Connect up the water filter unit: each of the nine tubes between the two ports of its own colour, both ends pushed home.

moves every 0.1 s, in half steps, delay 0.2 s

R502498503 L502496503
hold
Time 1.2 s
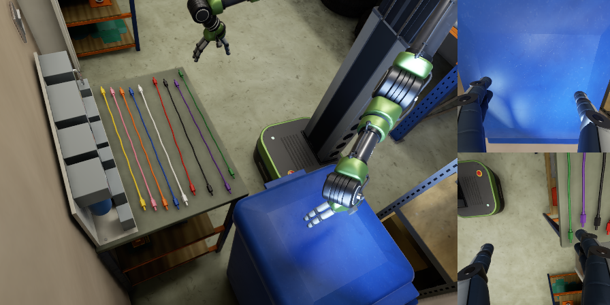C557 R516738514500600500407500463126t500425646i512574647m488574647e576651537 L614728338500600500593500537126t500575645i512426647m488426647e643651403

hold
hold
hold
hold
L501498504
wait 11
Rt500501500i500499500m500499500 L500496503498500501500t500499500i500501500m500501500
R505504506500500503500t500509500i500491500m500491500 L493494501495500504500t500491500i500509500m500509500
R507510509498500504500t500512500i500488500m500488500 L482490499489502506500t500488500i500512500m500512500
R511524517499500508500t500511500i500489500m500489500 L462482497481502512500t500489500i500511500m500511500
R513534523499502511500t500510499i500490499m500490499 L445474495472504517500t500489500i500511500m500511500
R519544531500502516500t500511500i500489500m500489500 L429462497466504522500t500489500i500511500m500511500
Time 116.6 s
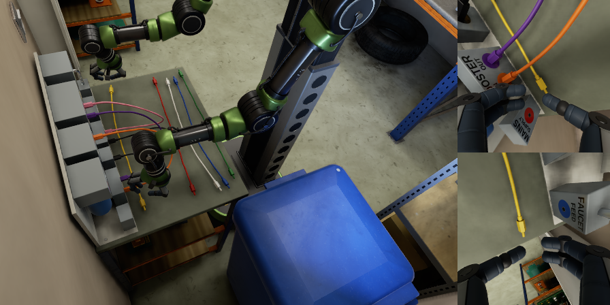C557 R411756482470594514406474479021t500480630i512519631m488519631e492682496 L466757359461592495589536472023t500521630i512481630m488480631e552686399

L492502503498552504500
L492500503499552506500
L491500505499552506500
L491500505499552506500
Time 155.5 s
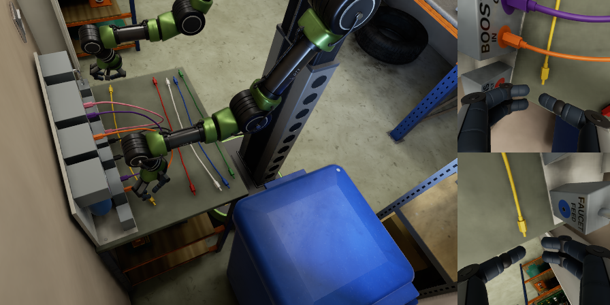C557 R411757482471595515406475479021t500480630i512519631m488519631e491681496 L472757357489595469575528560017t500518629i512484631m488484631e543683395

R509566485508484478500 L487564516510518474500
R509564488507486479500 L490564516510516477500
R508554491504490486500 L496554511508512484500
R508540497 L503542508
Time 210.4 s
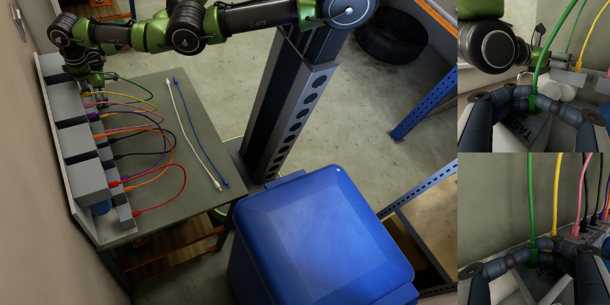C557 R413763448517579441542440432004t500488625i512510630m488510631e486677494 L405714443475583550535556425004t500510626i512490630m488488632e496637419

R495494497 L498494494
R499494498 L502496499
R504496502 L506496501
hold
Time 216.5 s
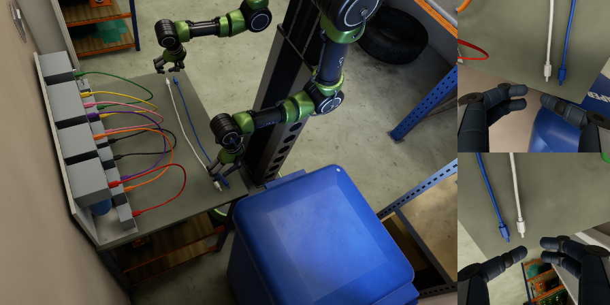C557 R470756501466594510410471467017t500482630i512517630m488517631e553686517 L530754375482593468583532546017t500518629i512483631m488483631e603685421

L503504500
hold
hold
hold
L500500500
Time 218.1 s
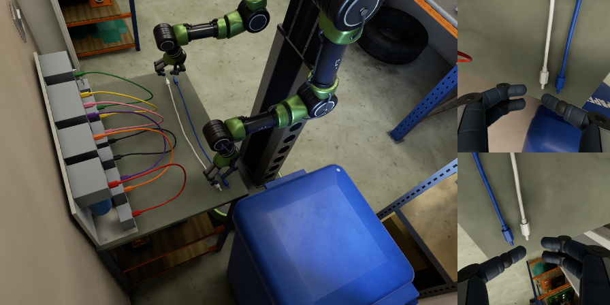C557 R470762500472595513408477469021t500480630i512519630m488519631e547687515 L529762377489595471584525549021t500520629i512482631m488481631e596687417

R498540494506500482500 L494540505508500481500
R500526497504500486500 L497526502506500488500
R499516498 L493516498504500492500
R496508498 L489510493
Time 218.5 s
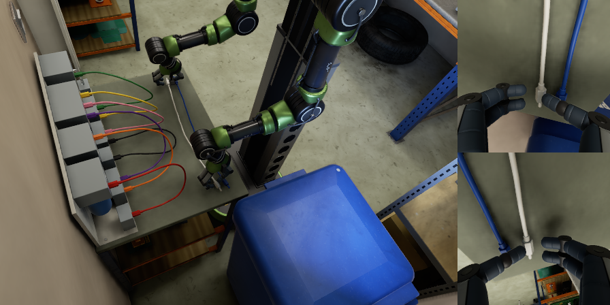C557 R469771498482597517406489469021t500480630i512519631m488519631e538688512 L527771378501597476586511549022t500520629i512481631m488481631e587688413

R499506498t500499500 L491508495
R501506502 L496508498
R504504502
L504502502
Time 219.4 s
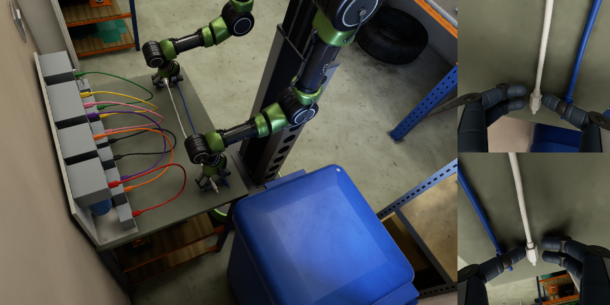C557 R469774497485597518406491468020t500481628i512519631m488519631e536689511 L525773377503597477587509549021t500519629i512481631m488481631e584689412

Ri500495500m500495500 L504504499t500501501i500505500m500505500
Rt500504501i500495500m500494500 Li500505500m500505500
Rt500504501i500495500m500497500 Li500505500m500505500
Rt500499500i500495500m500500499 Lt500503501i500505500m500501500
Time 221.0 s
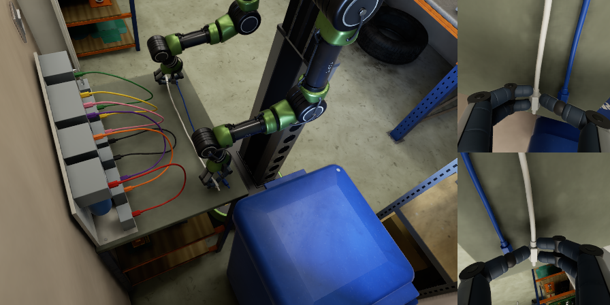C557 R470768497478596515407484468007t500487628i512512630m488512631e543688514 L526768377495596473586518548009t500516628i512491630m488489631e591688415

Rt500507496i500494497m500493496 Lt500494497
Lt500493497i500506497m500507497
R503498500498500501500t500508495i500493496m500492495 L503500500498500501500m500507496
R502498499498500504500 L503500500498500504500t500492496i500507496
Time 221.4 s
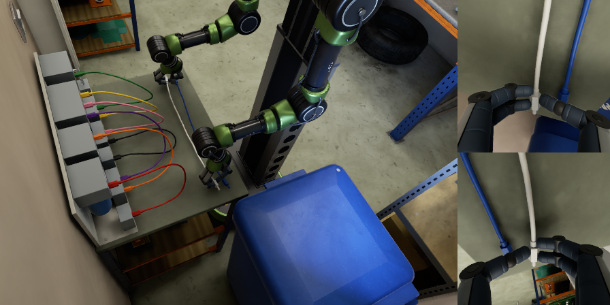C557 R470768497478596515407484468007t500487628i512512630m488512631e543688514 L526768377494596473586518548008t500515628i512491630m488490631e591688415

R503498500498500507500 L503500500498500507500
R501500502496500508500t500509495i500492496m500491495 L501500502496500508500t500491495m500508495
R504500502498500507500 L503500500498500507500
R501500502 Lt500491495i500509495m500509495
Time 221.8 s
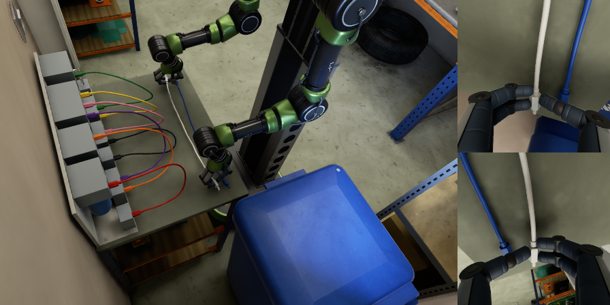C557 R470768497475596514407481468006t500488628i512511630m488512631e544688514 L526768377492596472585521548007t500515628i512491631m488490631e593688415

Rt500510494i500491495m500490494
Lt500490494m500510494
Rt500511493i500490494m500489494
Lt500489494i500510494m500511494
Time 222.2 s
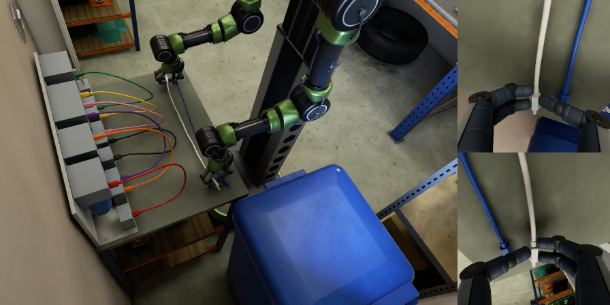C557 R470768497474595514408479468006t500488627i512511630m488512631e545687515 L526768377490595472585523548007t500515628i512492630m488490631e594688416

L501498502
R501498502t500512493i500489494m500488493 Lt500488493m500511493
Re504512502 Li500511493m500512493e504512502
Rt500512492i500488493m500487492e507524502 Le507524502
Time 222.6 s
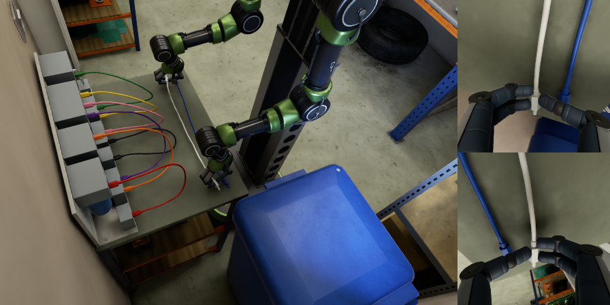C557 R470768497474595514408479468005t500489627i512512630m488512631e545687515 L526768377490595472585523548006t500514627i512492631m488490631e594688416

Re508532504 Lt500487492i500512492m500513492e508532504
R503500500e508530504 Le508530504
Rt500513492i500487492m500486491e505520503
hold
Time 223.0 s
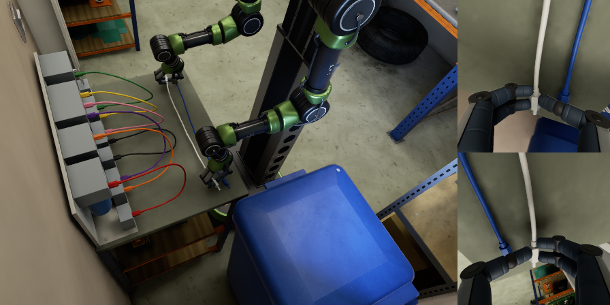C557 R469768497474595514408479468005t500490626i512512631m488512631e546691515 L526768377490595472585523548006t500514627i512492631m488490631e595692416

Lt500486492i500514492m500514491
Rt500514491i500486491m500485491
Lt500485491i500514491m500515490
hold
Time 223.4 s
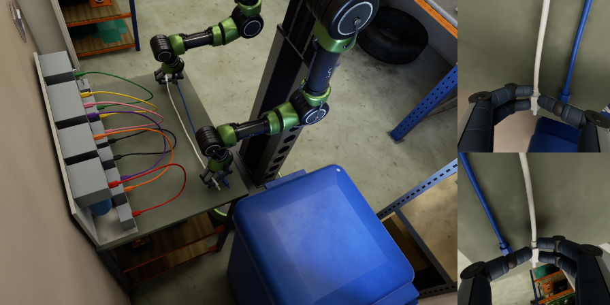C557 R470768497473595514408479468005t500490626i512512631m488512631e546693515 L526768377490595472585523548005t500513626i512492631m488490631e595693416

hold
hold
R501490502495496504500 L503492500499504506500
R503480500491488507500 L503482500501510512500
R503462500483478508500 L504464502505518516500
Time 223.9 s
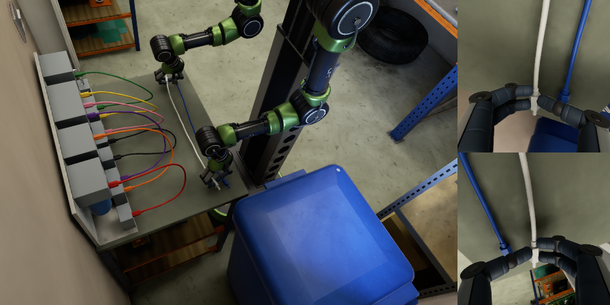C557 R470768497473595513408479468004t500490626i512511631m488512631e547693515 L526768377490595472585523547005t500513626i512491631m488490631e595693416

R504446499481468508500 L502446503508526519500
R506432498479462506500 L502434506506532521500
R508426497481456505500 L501428507506536521500
R508426491483454508500 L500426513502540519500
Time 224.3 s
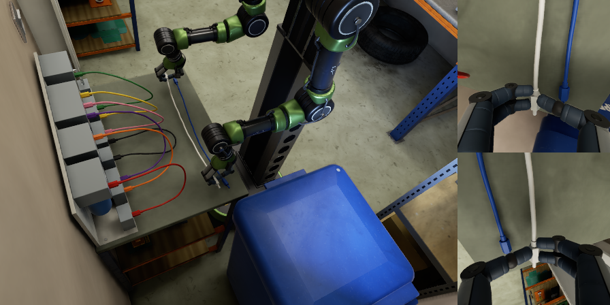C557 R470761497469595500414471457004t500490626i512511631m488512631e553691517 L526761378477595477587530538005t500513626i512491631m488490631e601691420

R512426486489452511500 L496426518497542515500
R512426480492452516500 L492426522491546515500
R514426476495452517500 L491428525490546513500
R517428466497452515500 L488428527489548511500
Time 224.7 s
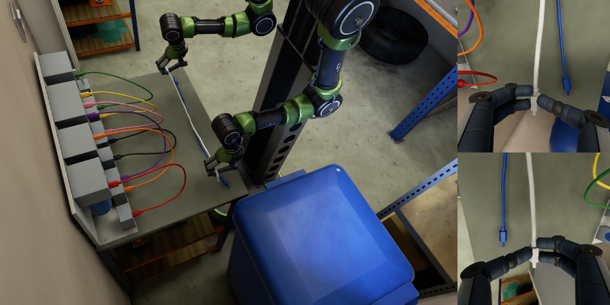C557 R471749495466593484429463439004t500490626i512511631m488512631e560689518 L525749380464592483591539517005t500513626i512491631m488490631e607689423

R518430452497452515500 L485430527489548509500
R522434434496452518500 L479434529489548509500
R525436419495454519500 L474436528491548507500
R528440407495454519500 L469438529491546507500
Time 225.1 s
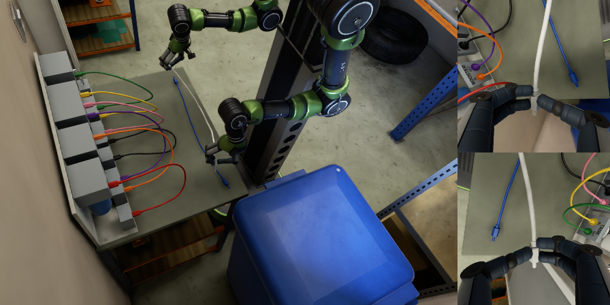C557 R474738488463589473451457424004t500490626i512511631m488512631e564687524 L523738385455589488589544491005t500513626i512491631m488490631e613687422

R529440398492454519500t500515490i500485491m500484490 L468440530491546507500
R530442392489454519500t500517488i500483489m500482488 L467442529489546509500
R527442389488454520500t500515490i500485491m500484490 L464442526490546510500
R521440387488454520500t500517488i500483489m500482488 L458442515489546509500
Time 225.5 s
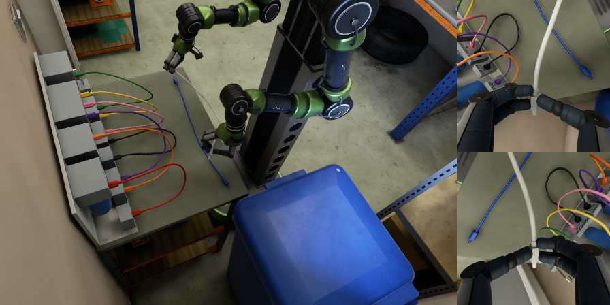C557 R478728472463584461477450416004t500490626i512511630m488512631e560686534 L518728390449586496582546466005t500513626i512491631m488490631e613688419

R512438383488454520500 L450440504488546507500
R500434380490454520500t500514491i500486491m500484490 L439442487484546505500
R489434376492454519500m500484491 L428442470482546504500
R476434376498456520500 L419444452479544499500
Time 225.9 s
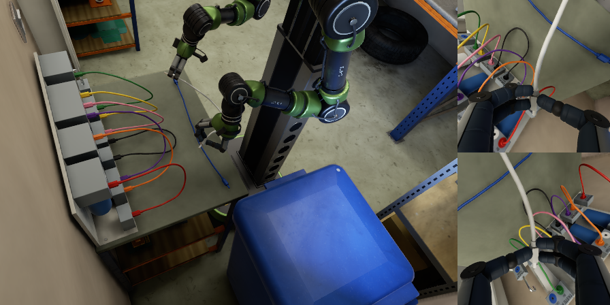C557 R481718453465577446504444417004t500490626i512511630m488512631e549688536 L510719391446584504568546443005t500513626i512491631m488490631e608690416

R465434375501458517500 L411448438479542493500
R456436377505462516500 L403452426477538487500t500484489i500517489m500517489
R450440382508464514500 L396458419476536483500t500482487i500518487m500519487
R443450392509468511500 L391468420477532477500t500480484i500520485m500521485
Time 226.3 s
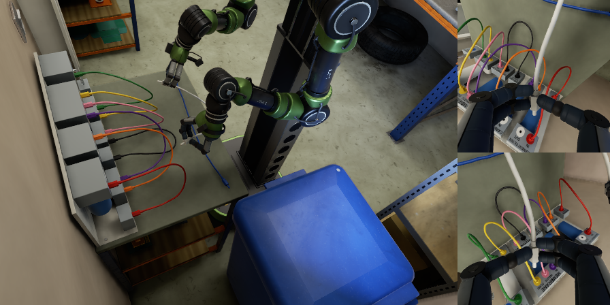C557 R477708433472574439529446421004t500490626i512511630m488512631e537693521 L496711383449586507553538424005t500513626i512491631m488490631e590694413

R442460403508470507500 L391480426478526472500t500480485
R441476422506474501500 L392494434481520466500
R443488438505478493500 L397506444483516465500
R443502453502484486500 L403518454484512464500
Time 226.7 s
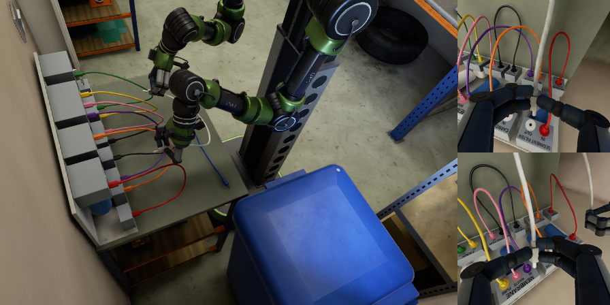C557 R467701416479576438544451425004t500490626i512511630m488512631e526694501 L479708370463593504544521413004t500512625i512492631m488490631e564693405

R446508464501488479500 L409526462486510463500
R455512475500492477500 L424528471487506467500
R465510482500494477500 L439522477489504473500
R479506489500496484500 L463514486
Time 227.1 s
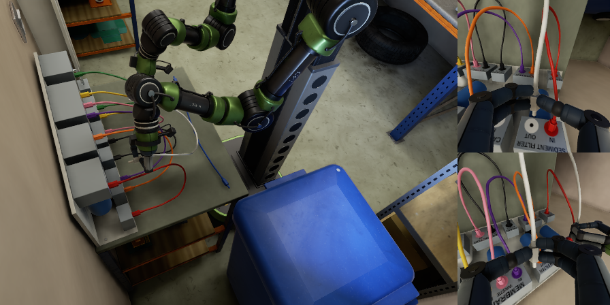C557 R459702409491578438546448428004t500490626i512511630m488512631e517692491 L464711362483599498541506409004t500512625i512492631m488490631e544687400

L482506494497502492500t500482487i500519487m500520487
R500498500500500497500 Lt500484490i500516489m500517489
L501498502t500486492i500515490m500515490
hold
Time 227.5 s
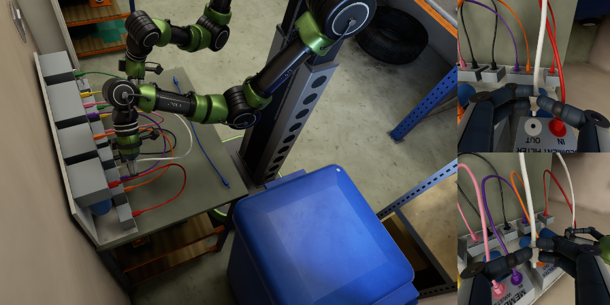C557 R456703407498578438543445429004t500490626i512511630m488512631e513691488 L459714360490599496540500408004t500512625i512492631m488490631e538684399

hold
hold
L488498494
L476498489500502497500
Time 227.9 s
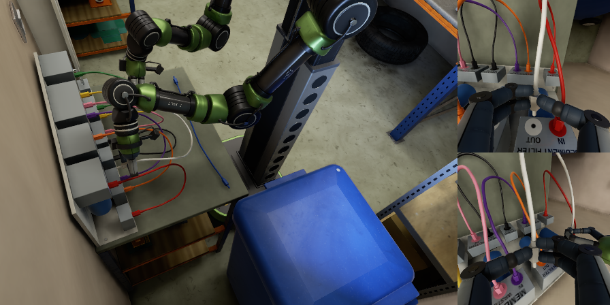C557 R456703408498578438543445428004t500490626i512511630m488512631e513691488 L459713360490599496540500408004t500512626i512492631m488490631e538684399

L466496483
L464498483
L470500485
L476502489
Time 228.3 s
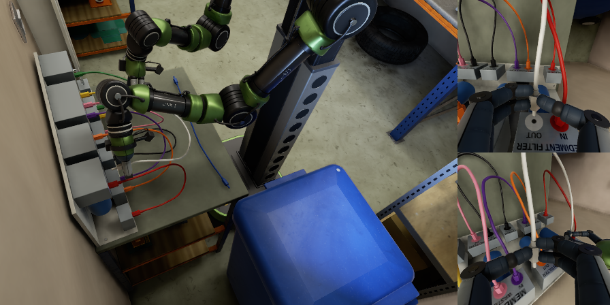C557 R456703408498578438543445428004t500490626i512511630m488512631e513691488 L455713358492600496539500408004t500512626i512492631m488490631e533681398

L484502492500500500500
L487500493
L492498496
hold
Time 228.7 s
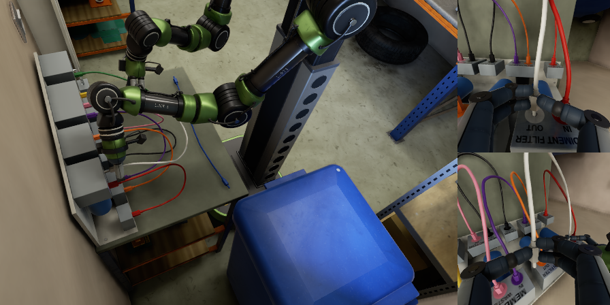C557 R456703408498578438543445428004t500490626i512511630m488512631e513691488 L451714356492600496539500408004t500512626i512492631m488490631e530679397

L497498500t500485490i500516489m500516489
Lt500483489i500518488m500518488
Lt500481486i500519486m500520486
Lt500480485i500520485m500521485
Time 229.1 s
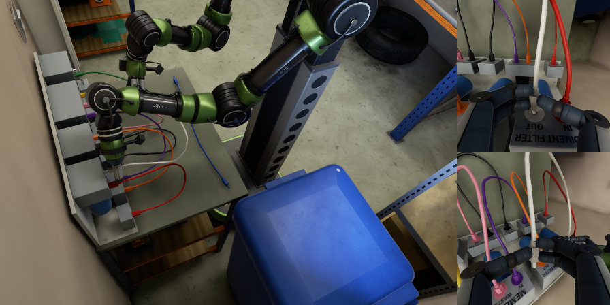C557 R456703408498578438543445428004t500490626i512511630m488512631e513691488 L451714356492600496539500408004t500512626i512492631m488490631e529679396

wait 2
L493496498
L489496496
L485494494
L483494491
L483494491
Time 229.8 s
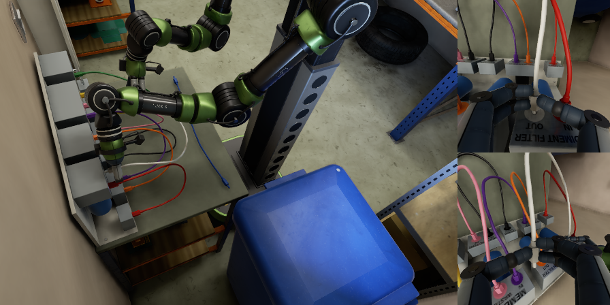C557 R456703408498578438543445428004t500490626i512511630m488512631e513691488 L450714356492600496539500408004t500512626i512492631m488490631e528678396

L481492492
L479492489
L476492489
L476492489
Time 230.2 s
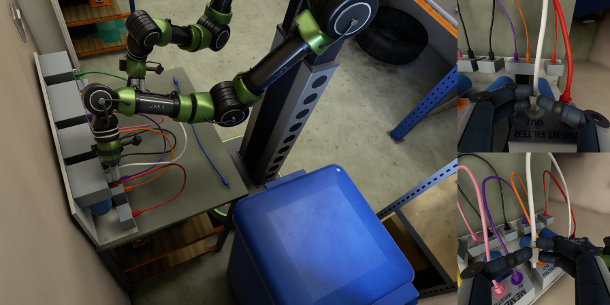C557 R457703408498578438543445428004t500490626i512511630m488512631e513691488 L449714355493600497539500408004t500512626i512492631m488490632e527677395

hold
hold
hold
hold
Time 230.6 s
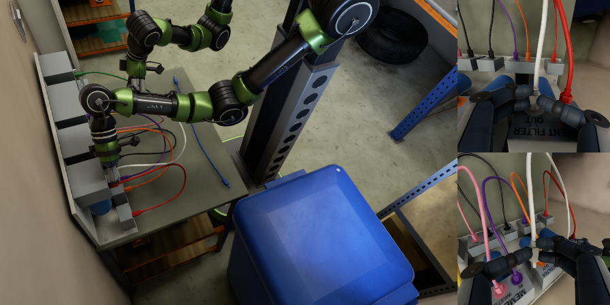C557 R457703408498578438543445428004t500490626i512511630m488512631e513690488 L448714354493600497539500408004t500512626i512492631m488490632e526676395

hold
hold
hold
hold
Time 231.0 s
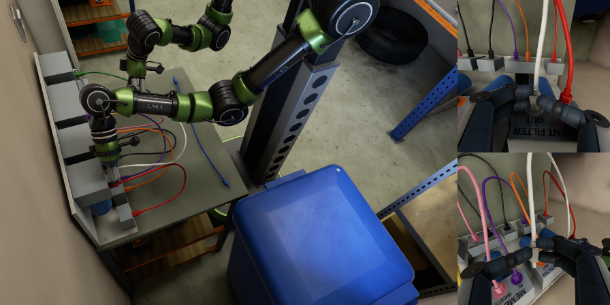C557 R457703408498578438543445428004t500490626i512511630m488512631e513690488 L448714354493600497539500408004t500512626i512492631m488490632e526676395

L488492494
L493494498
L497494500
L502496503
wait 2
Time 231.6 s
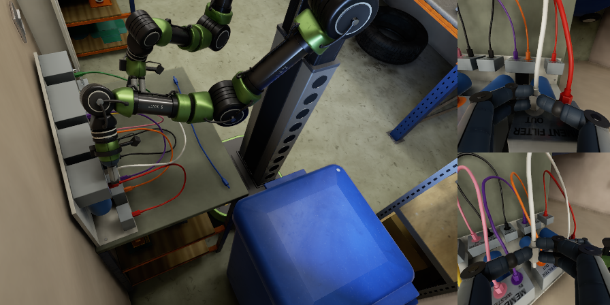C557 R456703408498578438543445428004t500490626i512511630m488512631e513690488 L448714354492600496539500408004t500512626i512492631m488490632e527677395

hold
hold
hold
R501498502
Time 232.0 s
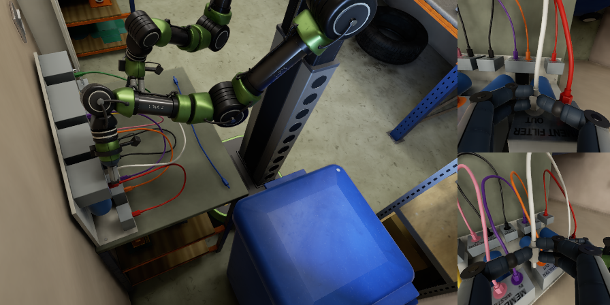C557 R456703408498579438543445428004t500490626i512511630m488512631e513691488 L448714355492600496539500408004t500512626i512492631m488490632e527677396

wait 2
Lt500482487i500517487m500519486
Lt500490495i500508494m500509493
Lt500501502i500496499m500498498
Lt500505504i500492500m500493499
Lt500506504i500491499m500493499
Lt500506503i500493500
Lt500504502i500497500m500498500
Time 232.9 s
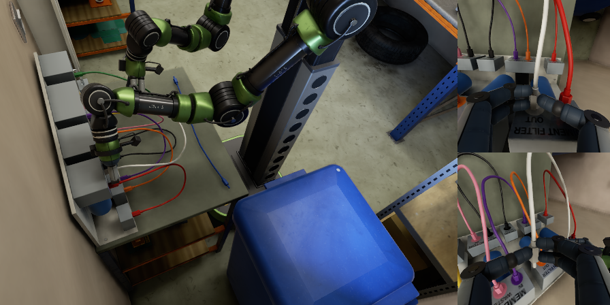C557 R456703408498578438543445428004t500490626i512511630m488512631e513691488 L448714355492600496539500408011t500515628i512487630m488487630e527677396

hold
Lt500499500i500501500
Lt500498499
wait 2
L505490503
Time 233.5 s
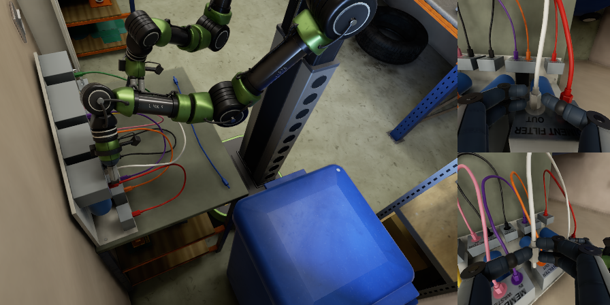C557 R456703408498578438543445428004t500490626i512511630m488512631e513691488 L448714355492600496539500408018t500518630i512483630m488483631e527677396

L509478505
R502500499501500502500 L525462509501500504500
R503500490501500504500 L544452511505498509500
R504502479503500508500 L561454506508492517500
R504504463505500509500 L568464495513488526500
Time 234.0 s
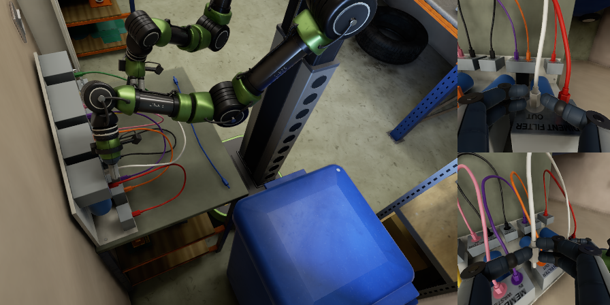C557 R456703407497579438543445428004t500490626i512511630m488512631e513691488 L450710355491600496539500408017t500518630i512484630m488483631e530679396

R504506451509500511500 L570476486518484532500
R503508442511500511500 L570482478520482535500
R502508438514500512500 L570484476523480535500
R501508436516500513500 L570484476526480536500
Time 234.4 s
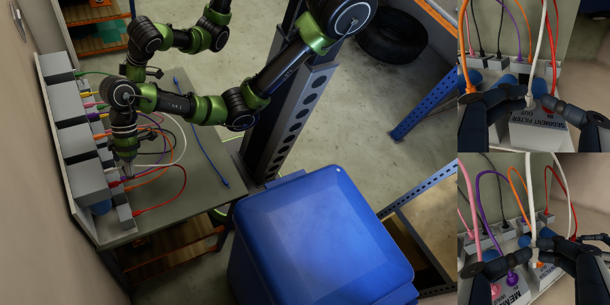C557 R456704402494580441546450427004t500490626i512511630m488512631e513689484 L460705355477597502544512411017t500518630i512484630m488483631e541685396

R500508439516500513500 L571482474526480536500
R502508438516500513500 L573482476526480536500
R502508438517500512500 L573482476526478533500
R499510437519500511500 L571482477528478532500
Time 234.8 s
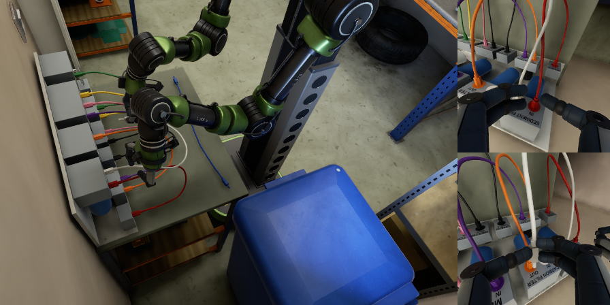C557 R456706392488584448549459423004t500490626i512511630m488512631e511686475 L470702351457590511549533420017t500518630i512484630m488483631e553689395

R493514442521500507500 L561484480524482527500
R486520450526500500500 L547488486519486521500
R482522464529500495500 L529492492511492511500
R480520478528500491500 L516496498507496505500
